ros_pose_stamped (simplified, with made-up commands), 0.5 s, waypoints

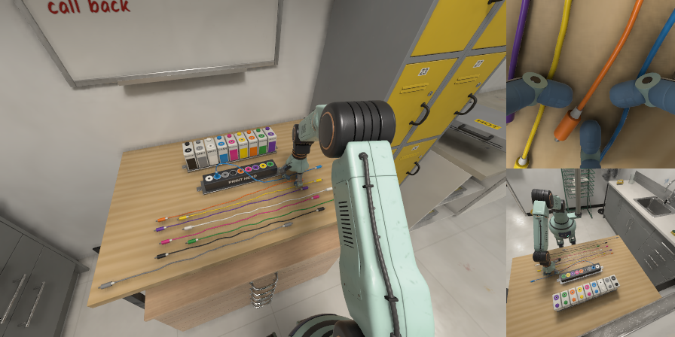R 544 -178 0, -1 0 -100, 99 -16 -1, 32, tips 0 -24 133, 22 13 132, -20 11 132. Base. Camera 49 184 646, 68 -23 -70, -32 -95 0
pose: {position: {x: 0.5439, y: -0.1779, z: 0.0003}, orientation: {x: -0.761, y: -0.648, z: 0.003, w: 0.002}}
gripper: {position: 0.0321}
thumb: {thumb_x: 0.0000, thumb_y: -0.0242, thumb_z: 0.1325}
index: {index_x: 0.0218, index_y: 0.0126, index_z: 0.1323}
middle: {middle_x: -0.0198, middle_y: 0.0113, middle_z: 0.1324}
base: {forward: 0.0000, left: 0.0000, turn_left: 0.000}

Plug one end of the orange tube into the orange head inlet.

pose: {position: {x: 0.5365, y: -0.1995, z: 0.0645}, orientation: {x: -0.761, y: -0.648, z: 0.003, w: 0.002}}
gripper: {position: 0.0292}
thumb: {thumb_x: 0.0000, thumb_y: -0.0229, thumb_z: 0.1328}
index: {index_x: 0.0197, index_y: 0.0114, index_z: 0.1324}
middle: {middle_x: -0.0197, middle_y: 0.0111, middle_z: 0.1325}
base: {forward: -0.0001, left: 0.0000, turn_left: 0.000}
